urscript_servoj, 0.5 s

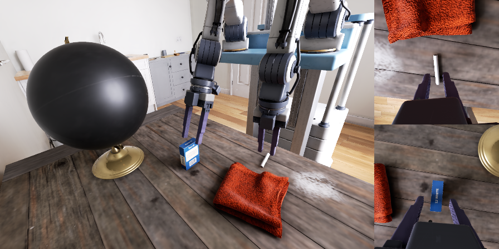R joints -29 57 83 -23 22 45, 814 68 98, 36 3 -93, 7 -100 0, 48. L joints 7 51 111 1 23 6, 657 228 49, -9 -2 -100, 25 -97 0, 23. Torso joints 736. Camera 1092 426 381, -53 -71 -46, -77 63 -9
servoj([-0.5047, 0.9945, 1.4478, -0.4061, 0.3901, 0.7881]) # right
rq_move(101) # right
servoj([0.1189, 0.8846, 1.9422, 0.0259, 0.4055, 0.1055]) # left
rq_move(183) # left
set_torso([0.736])

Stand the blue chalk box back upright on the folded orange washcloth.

servoj([-0.4909, 1.1210, 1.3363, -0.4063, 0.3689, 0.7691]) # right
rq_move(110) # right
servoj([0.1173, 0.9790, 1.9180, 0.0320, 0.3335, 0.1006]) # left
